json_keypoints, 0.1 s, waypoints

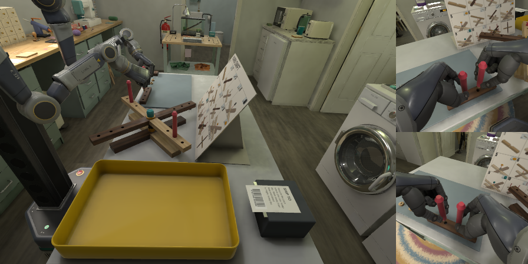R 393 204 888, -4 50 -87, 100 8 0, 3, tips 16 33 124, 16 58 125, 7 44 66, -9 40 58, -21 40 53. L 391 258 888, -5 -50 -87, -100 9 1, 3, tips 16 -32 124, 16 -58 126, 7 -44 65, -9 -41 57, -21 -40 52. Base. Camera 615 -716 1276, 6 81 -58, 100 -2 6
{"right": {"points": [397.5, 143.8, 991.8, 381.1, 202.9, 888.0, 404.4, 204.7, 888.0], "thumb": [15.6, 32.8, 123.9], "index": [16.0, 58.3, 125.2], "middle": [6.5, 44.0, 65.9], "ring": [-9.4, 40.2, 58.2], "little": [-21.2, 40.2, 53.1]}, "left": {"points": [396.9, 317.3, 991.7, 379.3, 258.7, 887.8, 402.7, 256.6, 887.6], "thumb": [15.5, -32.4, 123.8], "index": [15.8, -57.6, 125.6], "middle": [6.5, -44.1, 65.4], "ring": [-9.4, -40.7, 57.5], "little": [-21.1, -39.6, 52.3]}, "base": [0.0, 0.0, 0.000]}

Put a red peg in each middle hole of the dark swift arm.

{"right": {"points": [397.7, 144.0, 990.6, 382.8, 203.3, 886.9, 402.7, 204.9, 886.9], "thumb": [16.8, 44.7, 120.3], "index": [17.7, 47.4, 121.6], "middle": [6.5, 44.0, 64.3], "ring": [-9.5, 41.0, 56.6], "little": [-21.1, 40.8, 52.1]}, "left": {"points": [395.8, 317.3, 991.6, 381.1, 258.3, 887.6, 401.1, 256.7, 887.6], "thumb": [16.0, -45.4, 119.8], "index": [17.8, -45.5, 121.5], "middle": [6.5, -44.0, 64.1], "ring": [-9.5, -40.9, 57.2], "little": [-21.0, -40.4, 51.5]}, "base": [-0.2, 0.2, 0.000]}
